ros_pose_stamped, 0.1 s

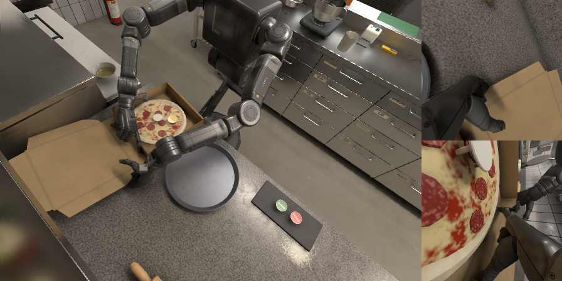R 659 18 9, 68 -7 -73, 6 100 -4, 96, tips 13 -31 113, 29 145 94, 7 43 74, -10 40 66, -21 39 59. L 731 180 49, 46 -79 -40, -32 -57 76, 54, tips 15 0 124, 15 -93 126, 6 -44 74, -10 -40 66, -21 -39 60. Base. Camera 756 532 765, -43 -30 -85, -71 69 12
right_pose: {position: {x: 0.6594, y: 0.0177, z: 0.0091}, orientation: {x: 0.021, y: 0.930, z: -0.031, w: 0.366}}
right_gripper: {position: 0.0960}
right_thumb: {thumb_x: 0.0130, thumb_y: -0.0312, thumb_z: 0.1135}
right_index: {index_x: 0.0288, index_y: 0.1455, index_z: 0.0936}
right_middle: {middle_x: 0.0065, middle_y: 0.0434, middle_z: 0.0741}
right_ring: {ring_x: -0.0100, ring_y: 0.0398, ring_z: 0.0659}
right_little: {little_x: -0.0212, little_y: 0.0391, little_z: 0.0594}
left_pose: {position: {x: 0.7305, y: 0.1795, z: 0.0489}, orientation: {x: 0.835, y: -0.031, z: 0.293, w: 0.464}}
left_gripper: {position: 0.0539}
left_thumb: {thumb_x: 0.0152, thumb_y: 0.0003, thumb_z: 0.1243}
left_index: {index_x: 0.0150, index_y: -0.0932, index_z: 0.1257}
left_middle: {middle_x: 0.0059, middle_y: -0.0438, middle_z: 0.0744}
left_ring: {ring_x: -0.0096, ring_y: -0.0403, ring_z: 0.0663}
left_little: {little_x: -0.0214, little_y: -0.0390, little_z: 0.0598}
base: {forward: 0.0000, left: 0.0000, turn_left: 0.000}

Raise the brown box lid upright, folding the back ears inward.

right_pose: {position: {x: 0.6554, y: 0.0171, z: 0.0010}, orientation: {x: 0.021, y: 0.930, z: -0.032, w: 0.367}}
right_thumb: {thumb_x: 0.0159, thumb_y: -0.0316, thumb_z: 0.1135}
right_index: {index_x: 0.0317, index_y: 0.1464, index_z: 0.0926}
right_middle: {middle_x: 0.0061, middle_y: 0.0437, middle_z: 0.0737}
right_ring: {ring_x: -0.0104, ring_y: 0.0402, ring_z: 0.0656}
right_little: {little_x: -0.0213, little_y: 0.0393, little_z: 0.0590}
left_pose: {position: {x: 0.7314, y: 0.1791, z: 0.0493}, orientation: {x: 0.836, y: -0.034, z: 0.291, w: 0.463}}
left_gripper: {position: 0.0535}
left_thumb: {thumb_x: 0.0153, thumb_y: 0.0005, thumb_z: 0.1243}
left_index: {index_x: 0.0154, index_y: -0.0917, index_z: 0.1258}
left_middle: {middle_x: 0.0059, middle_y: -0.0439, middle_z: 0.0745}
left_ring: {ring_x: -0.0096, ring_y: -0.0403, ring_z: 0.0664}
left_little: {little_x: -0.0211, little_y: -0.0390, little_z: 0.0603}
base: {forward: 0.0000, left: -0.0002, turn_left: 0.000}
